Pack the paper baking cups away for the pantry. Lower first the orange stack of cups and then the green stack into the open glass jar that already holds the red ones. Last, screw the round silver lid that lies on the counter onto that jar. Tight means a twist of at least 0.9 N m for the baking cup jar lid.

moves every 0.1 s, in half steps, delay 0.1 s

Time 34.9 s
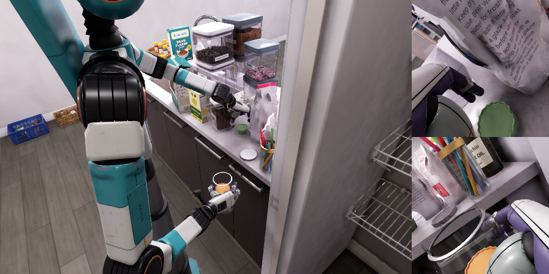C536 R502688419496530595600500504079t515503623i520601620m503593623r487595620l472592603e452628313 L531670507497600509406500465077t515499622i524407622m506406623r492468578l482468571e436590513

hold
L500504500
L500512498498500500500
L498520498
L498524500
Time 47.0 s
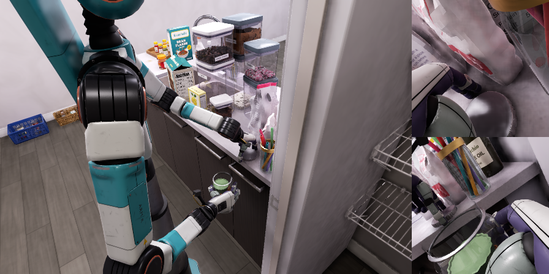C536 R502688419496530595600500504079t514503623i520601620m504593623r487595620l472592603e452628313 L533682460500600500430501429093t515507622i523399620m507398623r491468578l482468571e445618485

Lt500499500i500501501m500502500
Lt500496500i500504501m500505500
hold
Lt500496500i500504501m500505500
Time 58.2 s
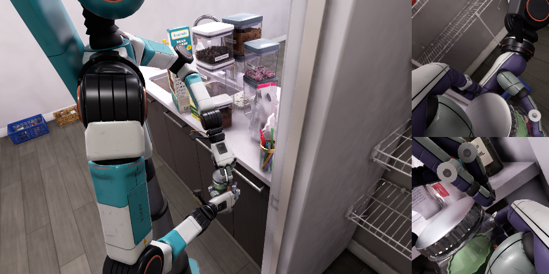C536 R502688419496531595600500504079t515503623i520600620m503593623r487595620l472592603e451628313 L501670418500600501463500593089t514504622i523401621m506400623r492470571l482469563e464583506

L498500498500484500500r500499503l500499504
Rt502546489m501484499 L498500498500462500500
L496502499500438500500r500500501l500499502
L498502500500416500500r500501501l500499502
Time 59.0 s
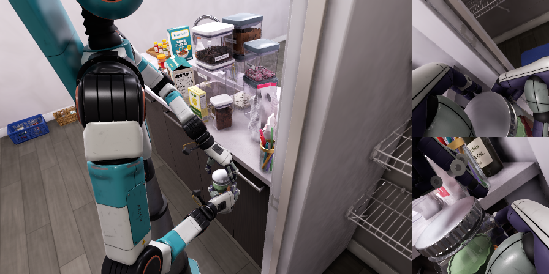C536 R502688419496531595600500504079t514503623i520600620m504593623r487595620l472592603e451628313 L501671418500600500407499538089t514504622i523401621m506401623r492469578l482468570e440607499

L500502500500400498500e471574408
L496502498502404498500
L499500496502420498500
L499500496502440500500
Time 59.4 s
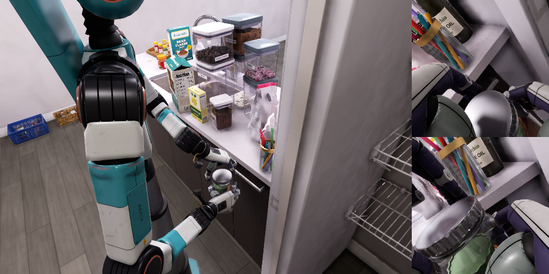C536 R502688419496531595600500504079t514503623i520600620m504593623r487595620l472592603e451628313 L501671419500600500406500465089t514504622i523401621m506401623r492469578l482468570e433623480

L498500498500466500500e503518460
L498500498500488500500
hold
hold
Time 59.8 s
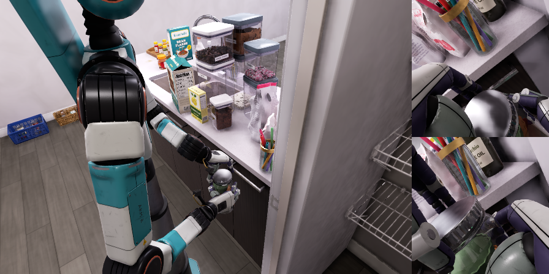C536 R502688419496531595600500504079t514503623i520600620m504593623r487595620l472592603e451628313 L501671418500600500421500439089t514504622i523401621m506401623r492469578l482468570e432628471

hold
hold
hold
L500500498
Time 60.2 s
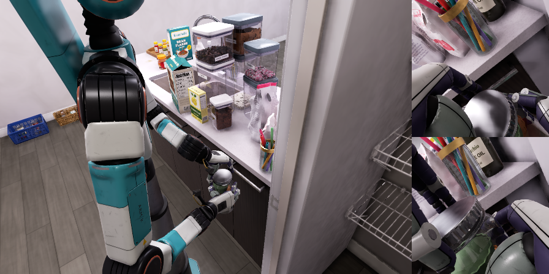C536 R502688419496531595600500504079t514503623i520600620m504593623r487595620l472592603e451628313 L501671418500600500420500440089t514504622i523401621m506401623r492469578l482468570e433628471

hold
R498498498
hold
hold
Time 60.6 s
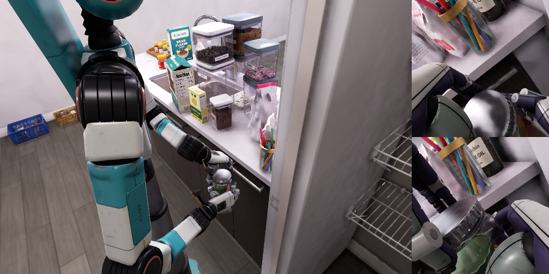C536 R501688419496531595600500504079t514503623i520600620m504593623r487595620l472592603e451628313 L501671418500600500420500439089t514504622i523401621m506401623r492469578l482468570e432628470

hold
L502498502502500500500
hold
L504500502
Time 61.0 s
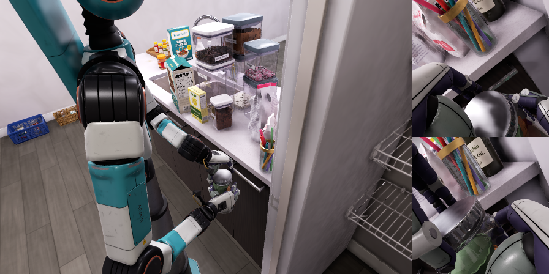C536 R502688419496531595600500504079t514503623i520600620m504593623r487595620l472592603e451628313 L501671418500600501420501440089t514504622i523401621m506401623r492469578l482468570e433628470

Li500502501m500502500
Lt501496500i500505501m500505500
hold
Lm500505500
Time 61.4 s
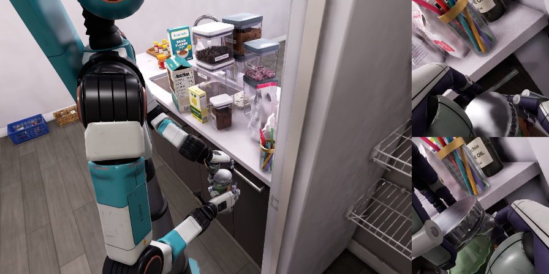C536 R502688419496531595600500504079t514503623i520600620m504593623r487595620l472592603e451628313 L502671418500600501420501440084t515503622i523405621m506404623r492469578l482468570e433628470

Lt500496500i500502501m500505500
Lt500496500i500505501m500505500
Lt500496500i500508501m500505500
Lt500498500i500509501m500505500
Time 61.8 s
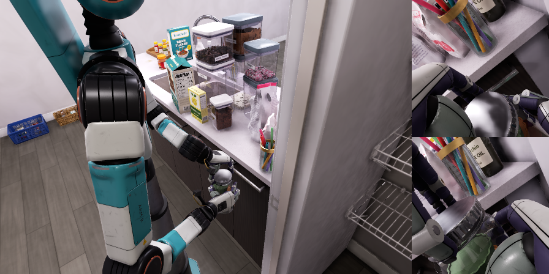C536 R502688419496531595600500504079t514503623i520600620m504593623r487595620l472592603e451628313 L502671418500600501420501440075t515499622i523409622m506409623r492469578l482468570e433628470

Lt500501500i500503501m500505500
Lt500491500i500506501l501500500
Lt501472498i499515501m500511499r500501496l501501497
Lt503455492i498524500m500520497l502501496
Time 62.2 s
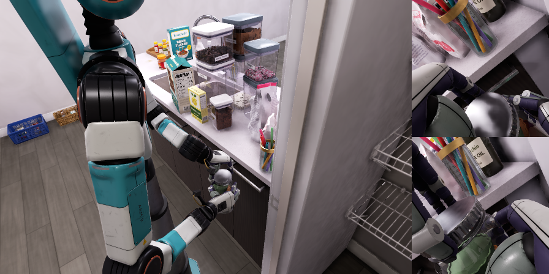C536 R502688419496531595600500504079t514503623i520600620m504593623r487595620l472592603e451628313 L502671419500600501420501440071t515498622i524411623m506412623r492469577l482468570e433628470

Lt504452489i498527498m500523495r500501496
Li498529498m500524495r500501496l502500496
Li498528498r500501496l501501496
L500500502t504452488r500501496l501501496
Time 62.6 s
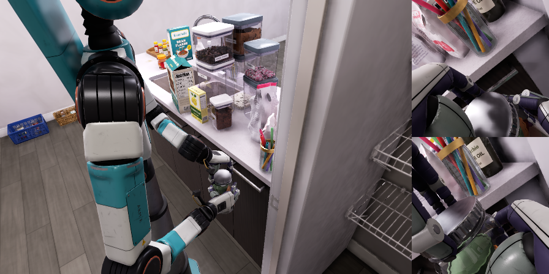C536 R502688418496531595600500504079t514503623i520600620m504593623r487595620l472592603e451628313 L502671418500600501420501440069t515497623i525413623m506413623r492470573l483469564e433628470

Lr500501496l501501496
Rt505546489i500486503 Lr500501496l501500496
Lr500501496
L500500498500510500500r500501496l500500498
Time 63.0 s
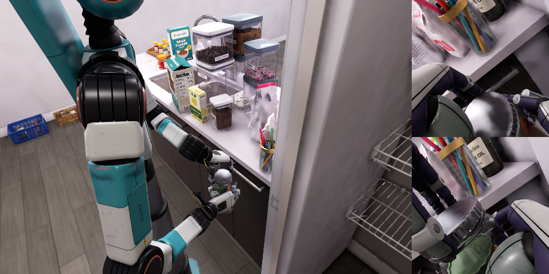C536 R502688419496531595600500504078t514503623i520600620m504593623r487595620l472592603e452628313 L502671419500600501420500439069t515496623i525412623m506413623r492472568l484470559e433628470

L500500498500530500500
L500500498500554500500t504453487r500500497l500499498
L498500498500576500500
L498498498500590500500
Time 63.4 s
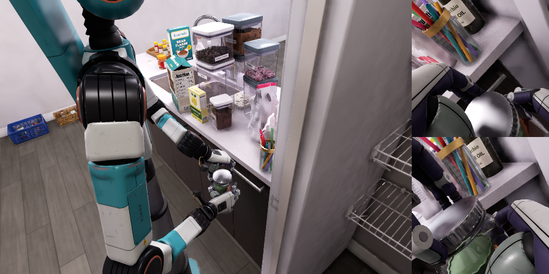C536 R502688419496531595600500504078t515503623i520600620m504593623r487595620l472592603e451628313 L502671418500600501406500465069t515496623i525412623m506413623r492472566l483469557e433625477

L498498498500594502500i497528498r499499498
L496500498500594502500
L497500496498594502500
L497500496498594502500
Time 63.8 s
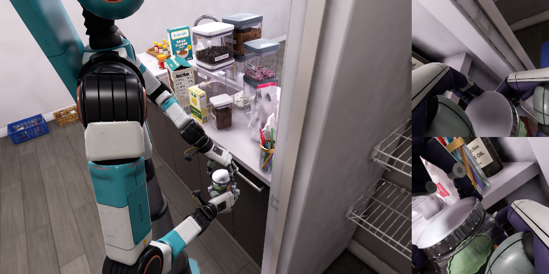C536 R502688419496531595600500504078t515503623i520599620m504593623r487595620l472592603e451628313 L502671418500600502410499543069t516496623i524411623m505413623r492471564l483469556e439608499

L496498498498594504500
L496498498498582504500
L496498499498564502500
L496498498500540502500
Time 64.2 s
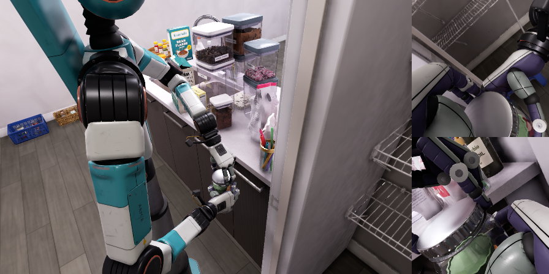C536 R502688419496531595600500504078t515503623i520599620m504593623r487595620l472592603e451628313 L502671418501600501450499587069t516496623i524411623m505413623r492471564l483469556e454593506

L494498497500518502500
hold
hold
L498500498
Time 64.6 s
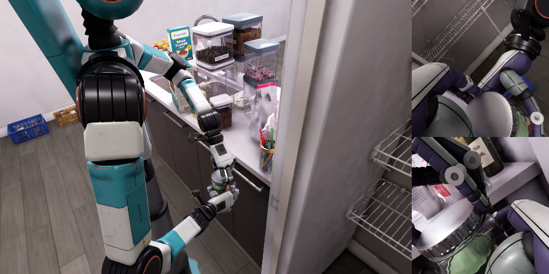C536 R501688419496531595600499504078t515503623i520599620m504593623r487595620l472592603e451628313 L501671418501600501457500590069t516496623i524411623m505413623r492471564l483469556e457590506

R504498499 L500500500500500500500
L498498500
hold
L496500499
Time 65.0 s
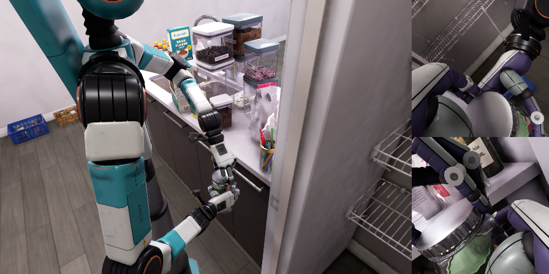C536 R502688419496531595600499504078t515503623i520599620m504593623r487595620l472592603e451628313 L502671418501600500458500591069t516496623i524411623m505413623r492471564l483469556e457590506

hold
Lt501466494i498521500m501517497r500500499
Lt500490500i499506501m500505500
Lt500501500i500499500m500499500r499500500
Lr499500500
Lt501500500r500499500
Lt501500500i501500500m500499500r501500500
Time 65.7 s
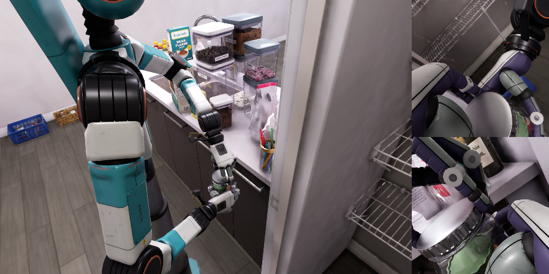C536 R502688419496531595600499504078t515503623i520599620m504593623r487595620l472592603e451628313 L502671418501600500458500591074t515498623i524409622m505410623r491471565l483469556e457590506

Lt501502500i500498500m500497500
Lt501505499i500494499m501493500r500500503l500500502
Lt500506499i499492498m501489500r499501505l500501506
Lm501491500r499498509l499500510
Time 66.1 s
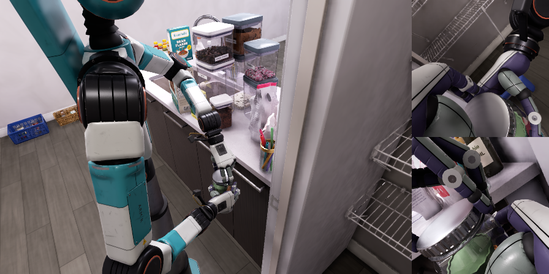C536 R502688419496531595600500504078t515503623i520600620m504593623r487595620l472592603e451628313 L501671418500600501457500590081t516501623i524405622m505405623r492471567l483469557e457591506

Rt502546489i501486503r500491501 Li500498500m501497500l500500505
Lt499500500r500498505l500498508
L500498500500496500500m500502500r500499503
L498500498502478500500r500499503l500499506
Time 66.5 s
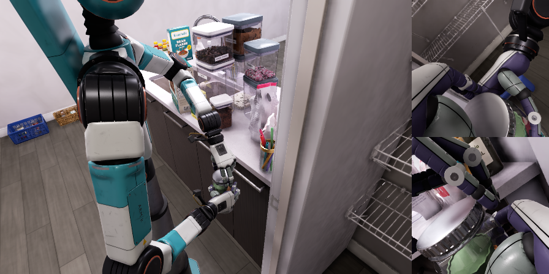C536 R502688419496531595600500504078t515503623i521600620m504593623r487595620l472592603e451628313 L501671418500600501457500590089t515505622i524402621m506400623r492469575l482469566e457591506

L496500498502456500500m500501500l500499502
L494498497500432500500l500500502
L498500500500414498500
L501502504500406498500l500500501e423578452
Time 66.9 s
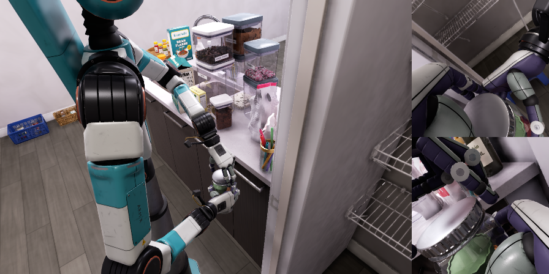C536 R502688419496531595600500504078t515503623i521600620m504593623r487595620l472592603e451628313 L501671417499600501426499567088t515504622i524402621m506401623r491468578l482468570e442604501

L502500502500406498500
L500498500501406496500
L498498500502404496500e465570413
L498500500502404498500
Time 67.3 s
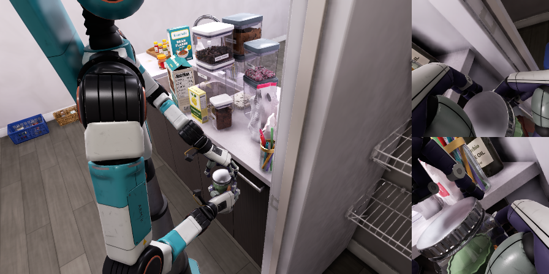C536 R502688419496531595600500504078t515503623i521600620m504593623r487595620l472592603e451628313 L501672418500600500401500511088t515504622i524402621m506401623r491468578l482468570e433616491

L498500498502410498500
L498500498502428500500e495542415
L498500498500450500500
L500500498500474500500
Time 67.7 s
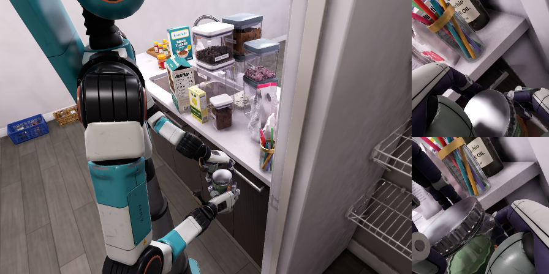C536 R502688419496531595600500504078t515503623i521600620m504593623r487595620l472592603e451628313 L501671418500600501417500445088t515504622i524402621m506401623r491468578l482468570e429629469

L500500498502492500500
hold
hold
hold
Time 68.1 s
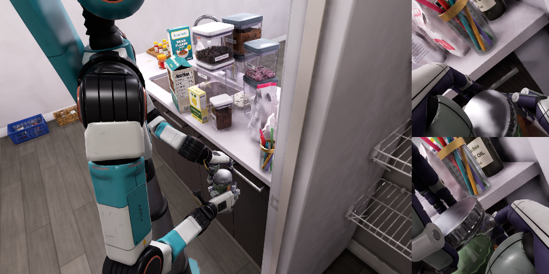C536 R502688419496531595600500504078t515503623i521600620m504593623r487595620l472592603e451628313 L501672418500600501421501439088t515504622i524402621m506401623r491468578l482468570e429630467

L502500500498500500500
hold
hold
L500498500
